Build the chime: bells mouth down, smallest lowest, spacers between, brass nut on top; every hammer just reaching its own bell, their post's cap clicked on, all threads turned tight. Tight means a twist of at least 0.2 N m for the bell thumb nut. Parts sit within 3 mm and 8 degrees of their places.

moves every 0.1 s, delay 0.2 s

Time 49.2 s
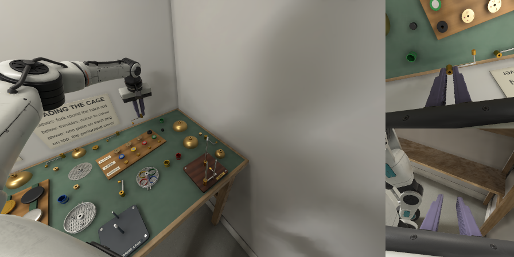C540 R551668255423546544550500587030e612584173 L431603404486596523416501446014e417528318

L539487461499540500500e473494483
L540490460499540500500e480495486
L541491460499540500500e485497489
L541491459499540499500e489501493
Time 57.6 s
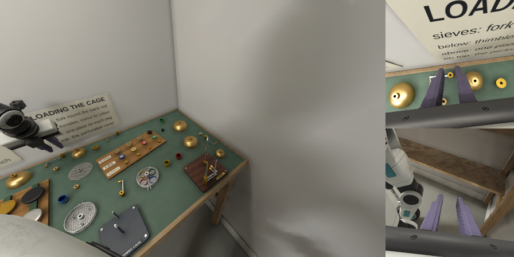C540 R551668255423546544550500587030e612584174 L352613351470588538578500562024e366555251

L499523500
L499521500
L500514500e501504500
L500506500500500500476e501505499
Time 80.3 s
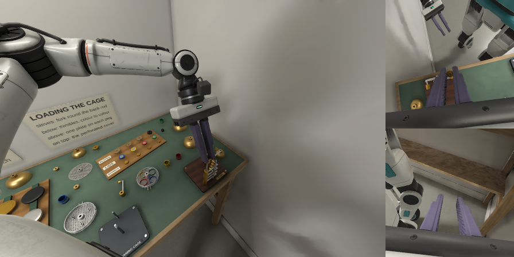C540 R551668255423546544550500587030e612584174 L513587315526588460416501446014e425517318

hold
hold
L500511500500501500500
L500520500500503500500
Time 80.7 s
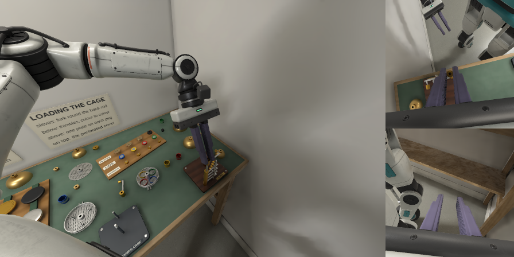C540 R551668255423546544550500587030e612584174 L512588315526588460416501446014e425518318

L500523501500503500500
L500520501500502500500e506507503
L500513501e504502501
L500506501500500500510
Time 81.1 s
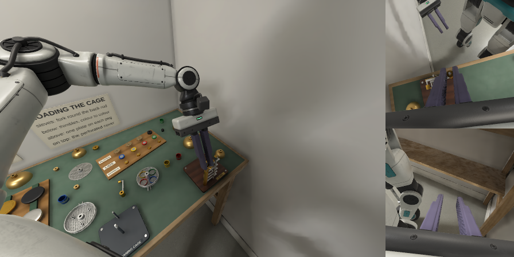C540 R551668256423546544549500587030e612584174 L512597315524588459414500450014e426522320

hold
hold
hold
hold
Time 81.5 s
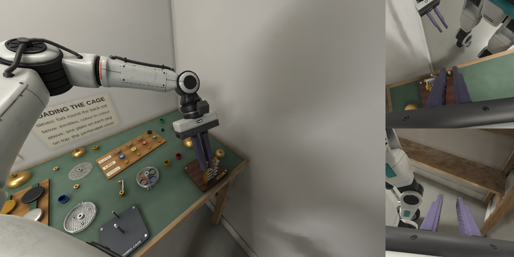C540 R551668256423546544550500587030e613583174 L512598315524588459414500450017e427522320

hold
L500496500
L500478500
L502460503501499500500
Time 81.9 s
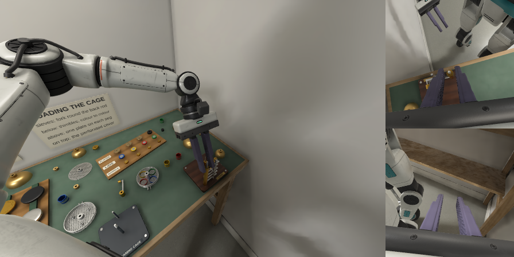C540 R551667255423546544550500587030e612583174 L512598315524588459414500450024e427522320

L510456517502492501500
L519465533503483503500e516480497
L527488548504476504500e526486500
L532510556505472505500e533497503
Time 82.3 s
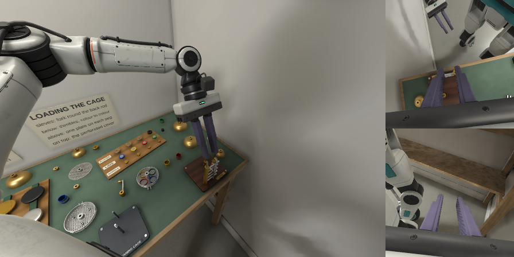C540 R551668256423546544550500587030e613583174 L515583320527589463418501442024e427516318

L531526558505472505500e538507505
L528535554504474505503e539513505
L521548540503479504500e532520505
L513556526503486502500e523525506
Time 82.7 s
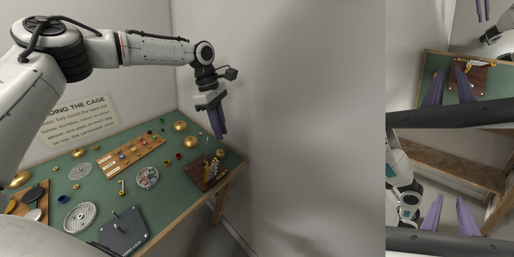C540 R551668255423546544550500587030e612583174 L528588344531593480447500415024e441514319

L506550513502493501500
L502536504
L500520501
hold
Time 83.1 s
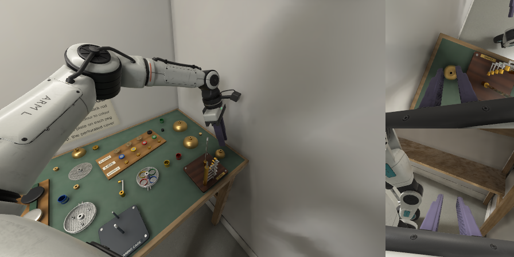C540 R551668255423546544550500587030e612584173 L533610353531594488463500407027e452526321

hold
hold
L499509500
L499518499
L499521499
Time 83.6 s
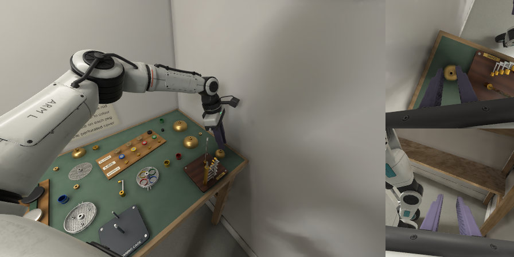C540 R551668255423546544550500587030e612584174 L533611353531594488463500407027e452527322

L500519500
L500512500
L500506499500500500473
hold
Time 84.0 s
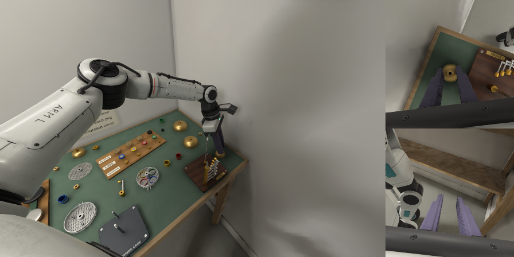C540 R551668255423546544550500587030e612584174 L533619353531594488463500407027e453531322

hold
hold
hold
hold
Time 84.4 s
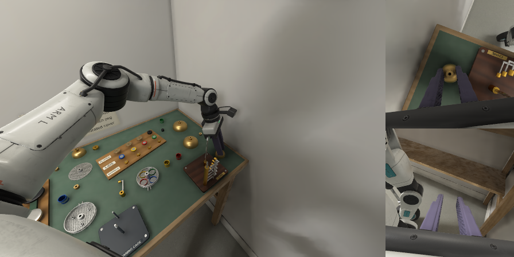C540 R551668255423546544550500587030e612584174 L533621353531594488463500407021e453532322

L500497500
L500480500
L500461500e495477497
L495447498500503500500e492471496
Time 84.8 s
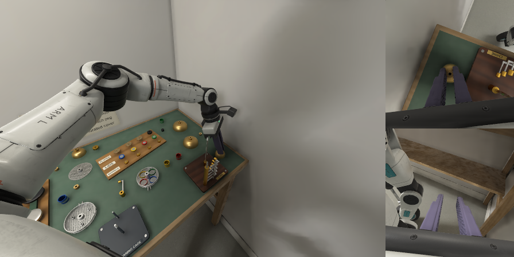C540 R551668255423546544550500587030e612584173 L533620353531594488463500407015e453532322

L489441495499507500500e487470494
L480441491499512500500e482473494
L473445487499518500500e478478494
L465450484500522500500e475480494
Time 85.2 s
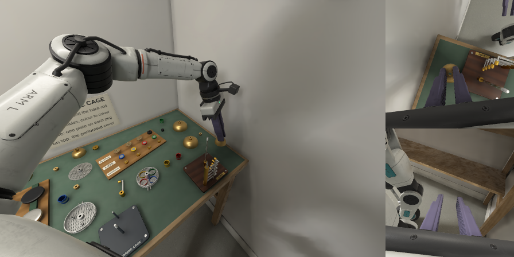C540 R551668255423546544549500587030e612584174 L528593351530594485454501411015e446517320

L461456482500524500500e475483494
L465468484499522501500e480490495
L473482488499517501500e487495497
L485498493499510500500
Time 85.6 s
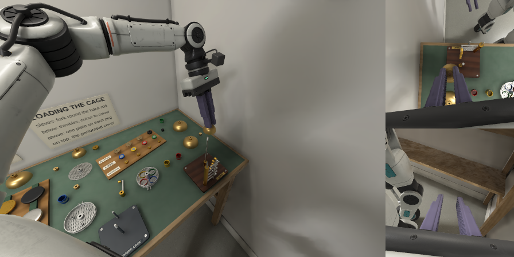C540 R551668256423546544550500587030e612584174 L515576345525594478430501428015e438511318

L494507497499504500500
L499507500
hold
hold
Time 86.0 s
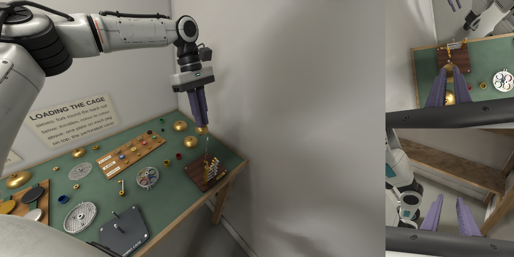C540 R551668255423546544550500587030e612584174 L509575342521594473422500438015e433511317

L500500500
L501500498
L508501491501500501500
L514502483
L513509484
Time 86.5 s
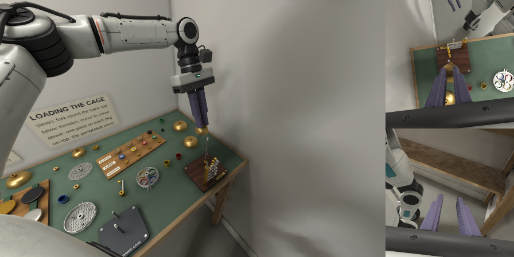C540 R551668255423546544550500587030e612584173 L510575342521594474422500438015e434511317

L508516491
L503515497
L501508499
L500507500
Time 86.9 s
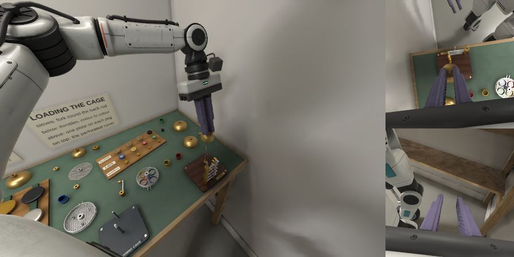C540 R551668256423546544550500587030e612584174 L514579336520595475422500438015e435511317

L499508500e500500500
L499506500
hold
hold
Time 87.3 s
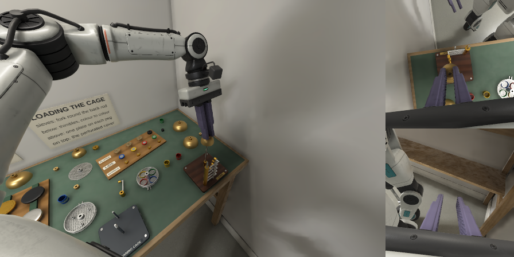C540 R551668255423546544550500587030e612584174 L514583336520595474422500438015e435512318

hold
L500514500
L500528500
L500538500
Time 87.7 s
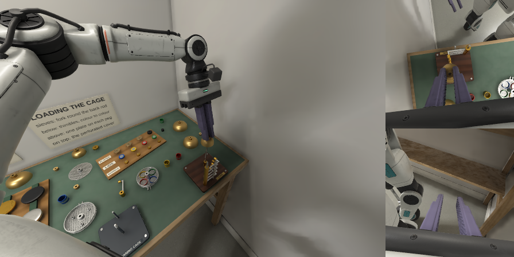C540 R551668256423546544550500587030e612584174 L514586336520595474422500438015e435513318

L500540500
L500541500e503516505
L500540500e504515504
L500536500e505515504
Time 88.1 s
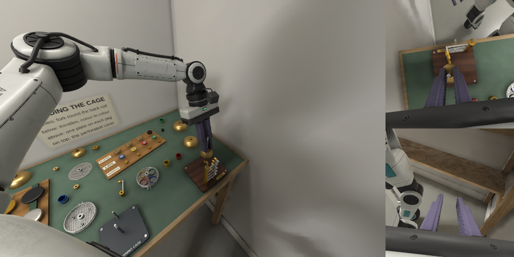C540 R551668255423546544550500587030e612584174 L514601336520594474422500438015e435519320

L500529500
L500517500
L500507500500500500511
hold
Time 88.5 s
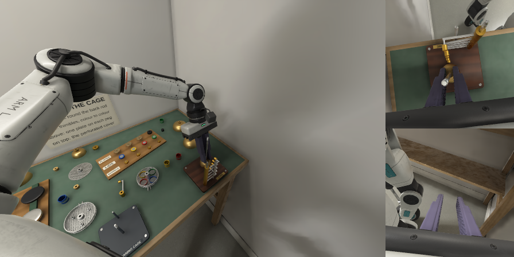C540 R551668255423546544550500587030e612584173 L514615336520594474422500438015e437526322

L500501500500500500500
hold
hold
hold
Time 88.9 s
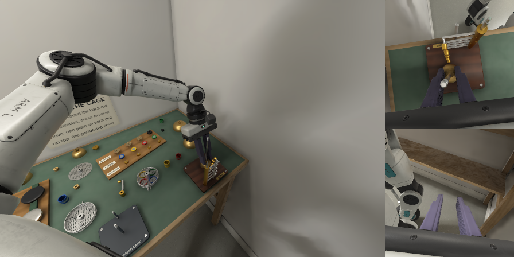C540 R551668255423546544550500587030e612584174 L514616336520595474422500438026e437527322

L500496500
L500479500
L500459500
L500444500e495473493
L500438500e497470491
